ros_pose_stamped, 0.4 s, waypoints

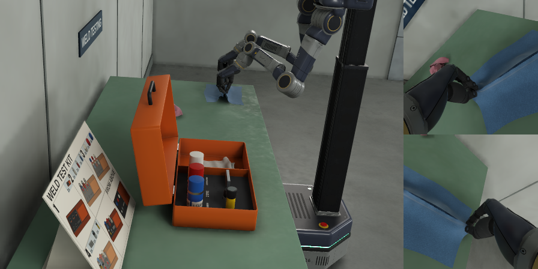R 452 -227 58, 0 0 -100, 100 -5 0, 0, tips 13 35 125, 18 50 125, 8 49 125, -10 42 56, -22 42 51. L 463 5 57, 0 0 -100, -100 5 0, 0, tips 15 -36 126, 25 -48 125, 6 -48 125, -10 -43 56, -22 -42 51. Base. Camera 617 2332 837, -2 -92 -40, -100 0 7
right_pose: {position: {x: 0.4520, y: -0.2275, z: 0.0579}, orientation: {x: 0.724, y: 0.689, z: 0.000, w: 0.000}}
right_gripper: {position: 0.0000}
right_thumb: {thumb_x: 0.0132, thumb_y: 0.0354, thumb_z: 0.1252}
right_index: {index_x: 0.0175, index_y: 0.0500, index_z: 0.1253}
right_middle: {middle_x: 0.0077, middle_y: 0.0486, middle_z: 0.1246}
right_ring: {ring_x: -0.0100, ring_y: 0.0419, ring_z: 0.0562}
right_little: {little_x: -0.0220, little_y: 0.0419, little_z: 0.0510}
left_pose: {position: {x: 0.4630, y: 0.0046, z: 0.0575}, orientation: {x: 0.689, y: -0.724, z: 0.000, w: 0.000}}
left_gripper: {position: 0.0000}
left_thumb: {thumb_x: 0.0148, thumb_y: -0.0360, thumb_z: 0.1256}
left_index: {index_x: 0.0254, index_y: -0.0477, index_z: 0.1249}
left_middle: {middle_x: 0.0062, middle_y: -0.0479, middle_z: 0.1252}
left_ring: {ring_x: -0.0100, ring_y: -0.0429, ring_z: 0.0559}
left_little: {little_x: -0.0218, little_y: -0.0421, little_z: 0.0513}
base: {forward: 0.0000, left: 0.0000, turn_left: 0.000}

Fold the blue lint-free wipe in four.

right_pose: {position: {x: 0.4520, y: -0.2275, z: 0.0839}, orientation: {x: 0.722, y: 0.692, z: 0.002, w: -0.001}}
right_thumb: {thumb_x: 0.0178, thumb_y: 0.0660, thumb_z: 0.1121}
right_index: {index_x: 0.0193, index_y: 0.0362, index_z: 0.1194}
right_middle: {middle_x: 0.0044, middle_y: 0.0376, middle_z: 0.1179}
right_ring: {ring_x: -0.0108, ring_y: 0.0437, ring_z: 0.0554}
right_little: {little_x: -0.0213, little_y: 0.0408, little_z: 0.0520}
left_pose: {position: {x: 0.4630, y: 0.0046, z: 0.0835}, orientation: {x: 0.689, y: -0.725, z: 0.000, w: 0.001}}
left_thumb: {thumb_x: 0.0183, thumb_y: -0.0678, thumb_z: 0.1122}
left_index: {index_x: 0.0189, index_y: -0.0350, index_z: 0.1195}
left_middle: {middle_x: 0.0045, middle_y: -0.0371, middle_z: 0.1190}
left_ring: {ring_x: -0.0101, ring_y: -0.0431, ring_z: 0.0557}
left_little: {little_x: -0.0212, little_y: -0.0409, little_z: 0.0524}
base: {forward: 0.0000, left: -0.0002, turn_left: 0.000}
